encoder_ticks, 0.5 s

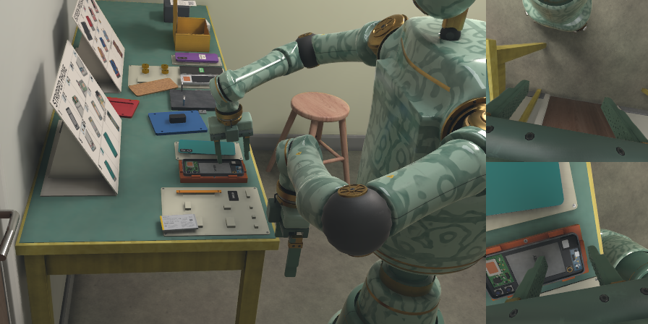R joints 49 60 -61 104 105 -113 -15, 389 -353 48, -16 -8 -98, -99 -3 16, 62. L joints 92 37 -106 127 103 -93 121, 335 126 118, 0 1 -100, 0 100 1, 110. Torso joints 368. Base. Camera 581 1031 859, -14 -85 -51, -99 10 9
2602,2727,1349,3229,3243,761,1874,62,3089,2464,837,3497,3224,994,3420,110,368,0,0,2048

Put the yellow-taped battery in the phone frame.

2670,2540,1332,3149,3226,701,1957,92,3089,2464,837,3496,3224,994,3419,110,368,0,0,2048
